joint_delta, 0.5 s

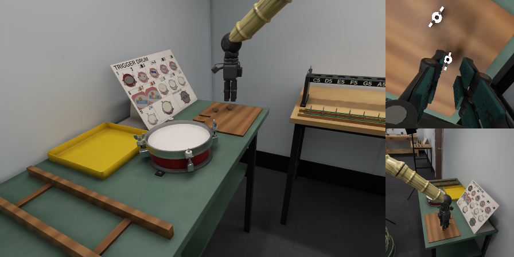R joints 138 21 -9 85 -11 -50 -23, 799 -516 67, 0 1 -100, 16 -99 -1, 24. Torso joints 527. Base. Camera 491 482 417, 41 -80 -44, -90 -43 -6

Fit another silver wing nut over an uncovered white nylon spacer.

R494500500503499510501500 B500500500
